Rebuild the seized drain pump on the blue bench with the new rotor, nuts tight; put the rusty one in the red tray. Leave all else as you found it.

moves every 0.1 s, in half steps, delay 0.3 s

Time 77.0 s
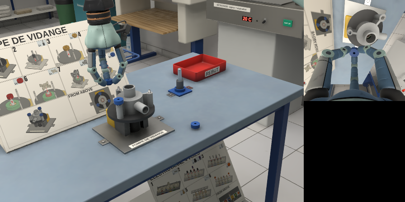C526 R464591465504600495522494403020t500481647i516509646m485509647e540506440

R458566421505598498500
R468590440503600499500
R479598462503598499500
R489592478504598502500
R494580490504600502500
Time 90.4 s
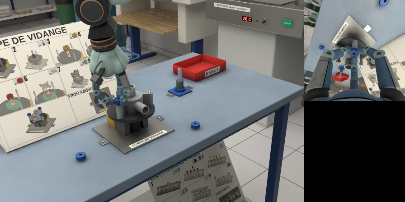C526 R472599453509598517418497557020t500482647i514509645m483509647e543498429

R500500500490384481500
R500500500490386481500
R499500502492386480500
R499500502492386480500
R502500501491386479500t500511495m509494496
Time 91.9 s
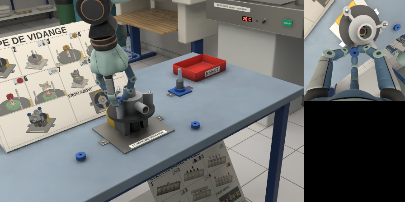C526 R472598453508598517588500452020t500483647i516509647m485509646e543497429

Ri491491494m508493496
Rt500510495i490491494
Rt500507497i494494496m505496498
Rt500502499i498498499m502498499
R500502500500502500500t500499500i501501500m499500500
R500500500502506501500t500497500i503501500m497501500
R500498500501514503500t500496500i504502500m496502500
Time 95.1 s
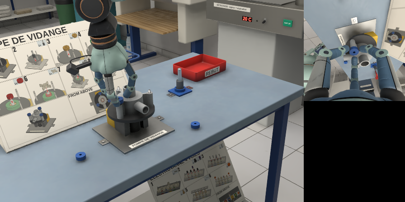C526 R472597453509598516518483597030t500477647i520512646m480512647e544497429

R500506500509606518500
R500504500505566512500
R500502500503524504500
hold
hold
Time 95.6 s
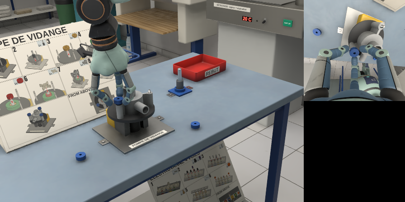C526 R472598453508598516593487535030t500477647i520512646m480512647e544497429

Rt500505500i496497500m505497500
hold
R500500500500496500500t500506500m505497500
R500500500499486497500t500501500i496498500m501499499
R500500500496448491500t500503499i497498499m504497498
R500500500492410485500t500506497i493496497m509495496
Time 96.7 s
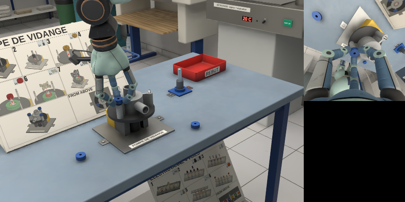C526 R472598453508598517560482578021t500482647i515510646m483508647e544497429

R500498500491386482500
R500498500490384481500
R500498500490386481500
R500498500491386482500
R500498500491386482500i493493497m515496493
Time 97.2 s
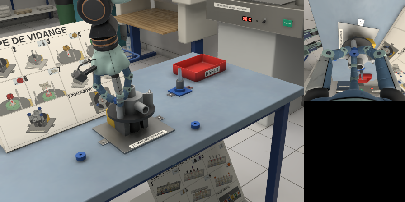C526 R472598453508598516459488590020t500482646i514509645m483508647e544497429

R500498500491386482500
R500498500491388482500
R500498500491386482500
R500500500491386482500
R501500498491384482500
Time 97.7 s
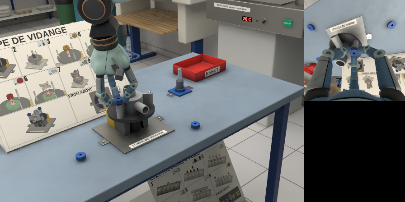C526 R472598453507599515400506508020t500481647i515508645m484508647e544497430

R501500498491384482500t500510495m512496494
R501500498491386482500
R500500500491386482500
R502498501493386483500
R502498501493386483500
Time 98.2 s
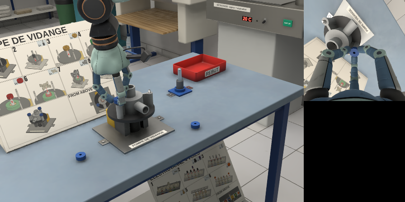C526 R472598453507599515448516416020t500481647i516508646m485508646e544497430

R502500501491386482500t500509496i489495495m510496495
R502500501491386484500
R502498501492386485500
R502498501492394485500
R502500501496434491500
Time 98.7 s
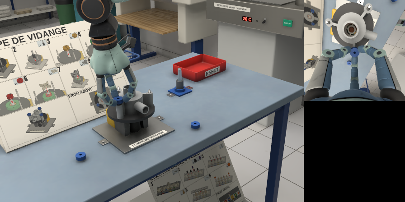C526 R472598453508599515551509414020t500482646i517508646m486509646e544497430

R502500501499476497500
Ri489492494m511496495
hold
Rt500506498i492494496m509497497
Rt500502499i497498499m503499499
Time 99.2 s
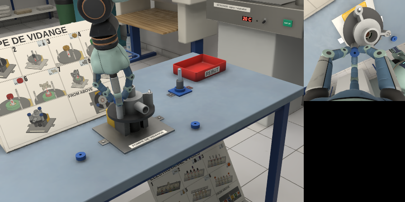C526 R472598453507599514595498469020t500483646i516510647m485509646e544497430

R499498502500504500500t500499500i501501500m499500500
R499498502500506500500t500497500i503502500m497502500
R502498501502514501500t500497500
R502496501505552507500
R500492500507592513500
R498494499508610515500t500499500m499500500
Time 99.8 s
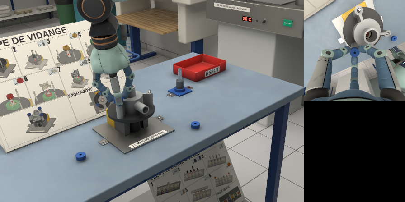C526 R472598453508599514595498467024t500481646i518510647m483510646e544497430

R498498499509614516500t500499500
R500500500509614516500t500499500m499500500
R500500500509614518500t500499500m499501500
R500500500509614518500
R500500500508616515500
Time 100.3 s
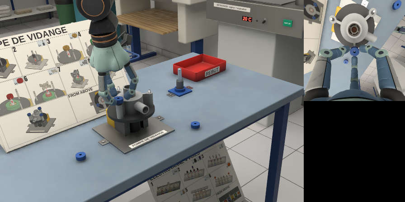C526 R472597453508599515543510410028t500478647i520511647m481511646e544497430

R500500500508616515500
R500502500509614516500
R500500500509614516500
R500500500507614517500
R500500500507612517500
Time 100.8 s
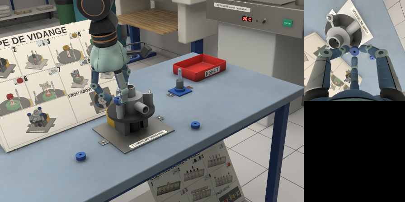C526 R472597453508599514440516421029t500477647i520511647m481512646e544497430

R500500500509614516500
R500500500509616516500
R500500500507614517500
R500500500507612517500
R500500500509614516500
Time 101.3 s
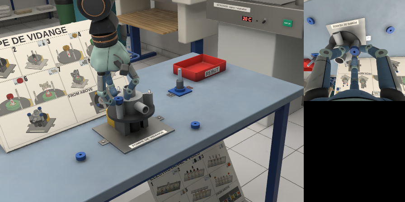C526 R472597453508599515401505516029t500477647i520511647m481512646e544497430

R500500500509614516500
R500500500508612515500
R500500500507614517500
R500500500509616518500
R500500500509616516500
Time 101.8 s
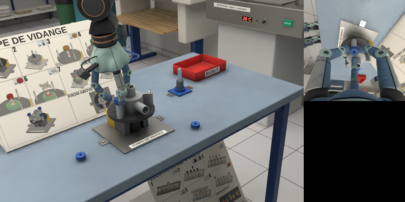C526 R472597453507599515466489594029t500477647i520511647m481512646e544497430

R500504500509614516500
R500506500509612516500
R500506500508606515500
R500504500504566509500
R500502500501524503500
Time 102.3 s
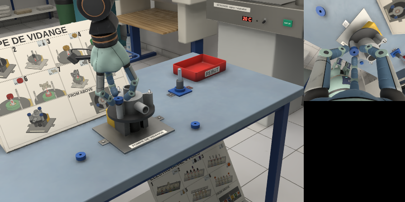C526 R472597453507599515568484572029t500477647i520511647m481512646e544497430

hold
hold
Rt500505500i495497500m503497500
hold
Rt500505500i495497500m504498500
Rt500500499i499500499m504498500
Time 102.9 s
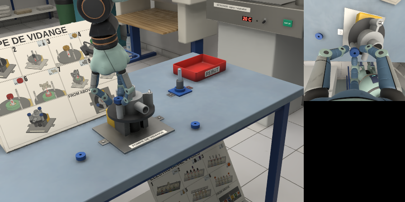C526 R472598453508599514595488529029t500477647i520511647m481512646e544497430

Rt500502499i496498498m502499499
Rt500505498i492495496m506497497
Rt500507498i490494496m507496496
Ri491495496
hold
R501500498500496500500
R501500498497468496500
R500500500494426490500
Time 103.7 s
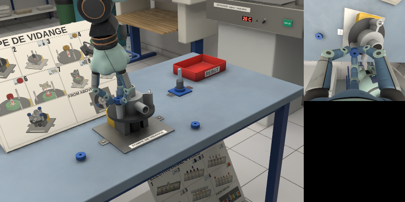C526 R472598453508599514595488529020t500482646i516509647m484509646e544497430

R500500500492398485500t500507497i491494495m508496496
R500500500492388485500i492494496
R500500500492388485500i491493496m509496496
R502498501492386485500t500508497i491492495m511495495
R502498501491386484500i490492495
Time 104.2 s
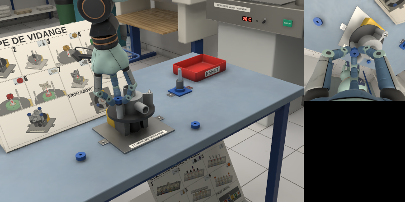C526 R472598453507599514570485570020t500482646i515510647m483509646e544497430

R502500501491386484500m512495494
R500500500492386485500t500509496
R500498500492386485500i491493495
R502498501492386485500
R501500503492388485500
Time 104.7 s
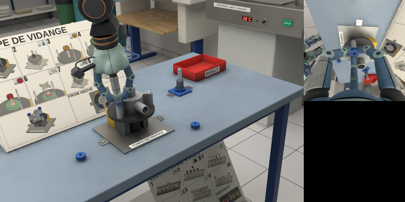C526 R472598453507599514471489595020t500482647i514509646m483508646e544497430

R499500502492388485500
R499498502493386483500i492494497
R499498502492386485500
R499498502492384485500
R499498502492388485500
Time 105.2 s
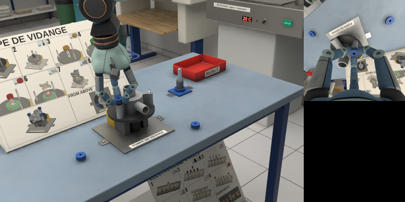C526 R472598453506599513402504520020t500481647i514508645m483508646e545497430

R499500502494388486500
R500500500494386486500
R500500500494386486500
R498500499492384485500i490496496m510495496
R498500499492384485500
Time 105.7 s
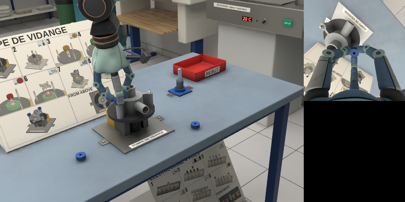C526 R472598453507599513437514424020t500481647i516507646m484509646e544497430

R500500500493384487500
R500500500493386487500
R500500500494384486500
R498500499492384485500
R498500499494412490500i488496495m509495496
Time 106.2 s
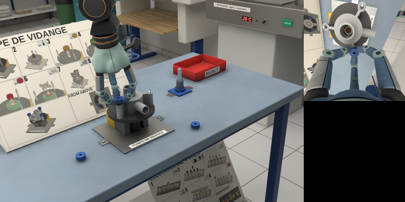C526 R472598453506599513538509408020t500481647i516507647m485509645e545497430

R500500500497456496500
hold
Rt500506497i491497496m505496497
hold
Rt500503499i496498498m503498499
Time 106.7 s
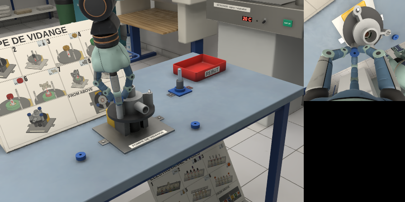C526 R472598453506599512594499467020t500482646i516508647m485509646e545496430

Rt500501500i500499500m501500500
R501500498500504500500t500498500i502501500m499501500
R501498498500506500500t500496500i503502500m497502500
R500496500501530503500
R500494500505570507500m498501500
R500494500508600511500i502502500
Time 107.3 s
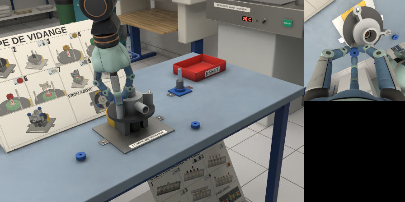C526 R472598453506599512594499465023t500480647i518509648m483510646e545496430

R500496500507608513500
R500498500506610514500i501501499m499500501
R500500500507610513500i500500499
R500500500507610513500t500499500
R498502499507610513500
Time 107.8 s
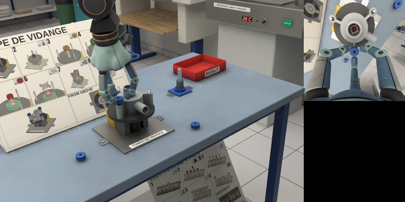C526 R472596453506599512544508411029t500478647i521512647m481511646e545496430

R500500500507610513500
R500500500507610513500
R500500500507608513500
R500500500507608513500
R500500500507608513500
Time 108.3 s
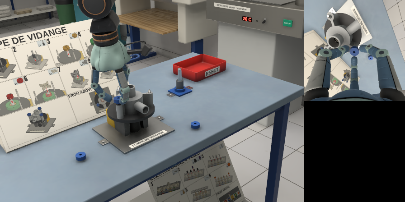C526 R472597453507599512445514418030t500477647i520511646m480511647e545496430

R500500500506610514500
R500500500506610514500
R500500500507610513500
R499500502507610513500
R500502500507610513500
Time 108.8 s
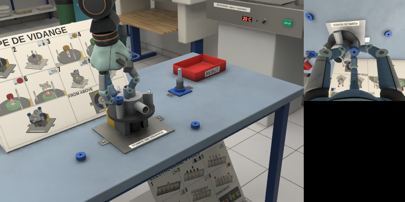C526 R472597453506599512400506505030t500477647i520511646m480511647e545496430

R500504500507610513500
R500508500507608513500
R500506500505586512500
R502502501503540506500
hold
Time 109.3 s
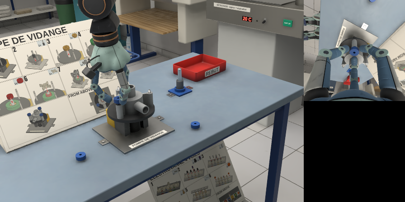C526 R472597453507599512453493588030t500477647i520511646m480511647e545496430

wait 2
R498502499t500505500i496498500m505498500
R498502499498498499500
R500502500499496497500t500505500i496498500m505497500
R500500500499486497500t500505500i496498500m500500499
R500500500496450495500t500501500i499499500m503499499
